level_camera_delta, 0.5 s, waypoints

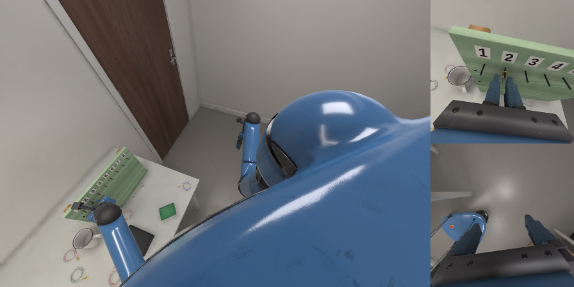R 179 742 517, -2 100 8, 72 -4 69, 94. L -547 712 143, -73 62 28, 36 0 93, 15. Base. Camera 943, 0 82 57, 100 0 0

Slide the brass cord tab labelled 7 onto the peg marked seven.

R500500500 L500500500500500500494 B500500500
